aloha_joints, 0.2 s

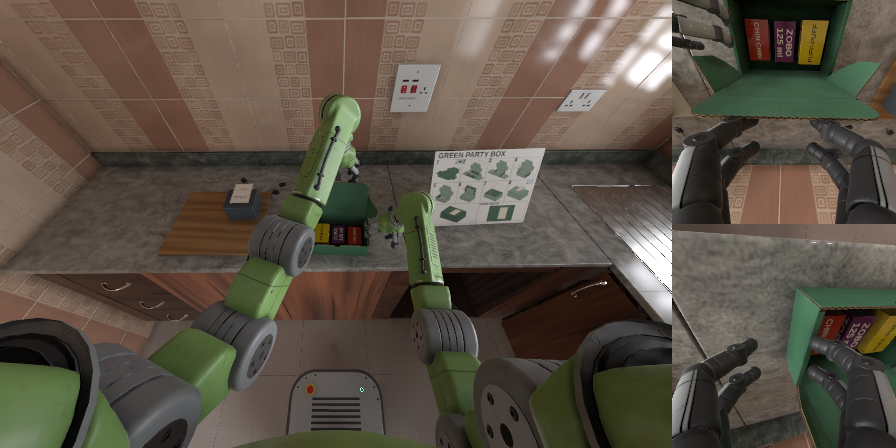R joints 2 -14 74 44 45 -100 -63, 592 -154 965, 34 23 -91, -8 97 22, 57, tips 18 -36 147, 18 36 147, -18 36 147, -18 -36 146. L joints -21 38 51 29 38 -126 -28, 678 -9 1153, 31 -1 -95, 3 100 0, 56, tips 18 36 147, 18 -36 147, -18 -36 147, -18 36 147. Torso joints 793. Base. Head 0 52. Camera 106 -1 1633, 62 0 -79, 0 -100 0
[-0.374, 0.657, 0.898, 0.509, 0.667, -2.196, -0.492, 0.44, 0.018, 0.036, 0.147, 0.018, -0.036, 0.147, -0.018, -0.036, 0.147, -0.018, 0.036, 0.147, 0.034, -0.250, 1.287, 0.761, 0.788, -1.750, -1.092, 0.45, 0.018, -0.036, 0.147, 0.018, 0.036, 0.147, -0.018, 0.036, 0.147, -0.018, -0.036, 0.146, 0.793, 0.000, 0.000, 0.000, 0.002, 0.907]

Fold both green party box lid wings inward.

[-0.391, 0.527, 1.016, 0.549, 0.699, -2.256, -0.444, 0.45, 0.018, 0.036, 0.147, 0.018, -0.036, 0.147, -0.018, -0.036, 0.147, -0.018, 0.035, 0.147, 0.022, -0.250, 1.268, 0.764, 0.750, -1.724, -1.096, 0.33, 0.018, -0.036, 0.147, 0.018, 0.031, 0.148, -0.018, 0.036, 0.147, -0.018, -0.036, 0.146, 0.792, 0.000, 0.000, 0.000, 0.002, 0.907]
